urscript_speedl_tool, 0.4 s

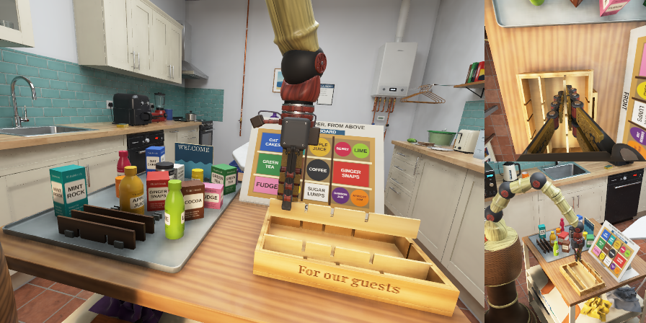R 110 188 471, 0 100 0, 23 0 97, 4. Base. Camera 288, 1 22 97, 100 -7 0

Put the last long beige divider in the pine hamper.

speedl(in_tool([-0.002, 0.000, 0.024, 0.00, 0.00, 0.00]), a=5)
rq_move(255)
set_base([0.000, 0.000, 0.000])
